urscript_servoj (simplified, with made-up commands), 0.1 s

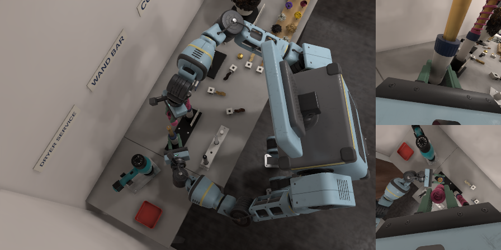R joints 145 24 -101 84 -73 78 33, 579 -77 383, 29 16 -94, 46 -89 -1, 29. L joints 70 9 -49 59 -69 48 -80, 603 -75 88, 15 -96 -23, -99 -15 1, 33. Torso joints 420. Base. Camera 397 405 1719, 8 -31 -95, -100 3 -9
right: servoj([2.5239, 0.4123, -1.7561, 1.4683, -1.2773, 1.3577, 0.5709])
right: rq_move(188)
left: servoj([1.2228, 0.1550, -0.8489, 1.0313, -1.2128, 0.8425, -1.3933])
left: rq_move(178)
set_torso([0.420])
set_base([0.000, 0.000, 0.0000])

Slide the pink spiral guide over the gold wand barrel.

right: servoj([2.5191, 0.4046, -1.7566, 1.4551, -1.2795, 1.3562, 0.5653])
right: rq_move(195)
left: servoj([1.2238, 0.1567, -0.8510, 1.0331, -1.2140, 0.8433, -1.3871])
left: rq_move(201)
